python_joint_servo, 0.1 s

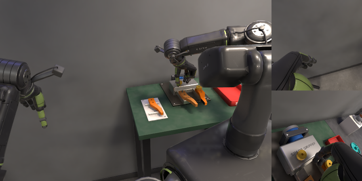R joints 135 28 -124 97 -80 103 -48, 477 -230 103, 1 1 -100, 19 -98 -1, 39, tips 15 20 124, 24 74 125, 7 74 125, -10 41 66, -22 39 59. L joints 102 71 -60 101 84 -98 28, 450 383 182, 0 0 -100, -100 0 0, 96, tips 15 12 123, 21 -106 124, 4 -106 125, -13 -107 122, -28 -104 102. Torso joints 274. Base. Camera -126 307 545, 77 -36 -52, -46 -89 -6
right.servo_j([2.351, 0.492, -2.169, 1.690, -1.388, 1.794, -0.844])
right.gripper.move(0.039)
right.move_thumb(0.015, 0.020, 0.124)
right.move_index(0.024, 0.074, 0.125)
right.move_middle(0.007, 0.074, 0.125)
right.move_ring(-0.010, 0.041, 0.066)
right.move_little(-0.022, 0.039, 0.059)
left.servo_j([1.782, 1.238, -1.039, 1.763, 1.458, -1.713, 0.482])
left.gripper.move(0.096)
left.move_thumb(0.015, 0.012, 0.123)
left.move_index(0.021, -0.106, 0.124)
left.move_middle(0.004, -0.106, 0.125)
left.move_ring(-0.013, -0.107, 0.122)
left.move_little(-0.028, -0.104, 0.102)
torso.move(0.274)
base.move(0.000, 0.000, 0.000)

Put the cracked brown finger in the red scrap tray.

right.servo_j([2.333, 0.429, -2.172, 1.631, -1.218, 1.909, -0.565])
right.gripper.move(0.040)
right.move_middle(0.006, 0.075, 0.125)
right.move_little(-0.021, 0.039, 0.059)
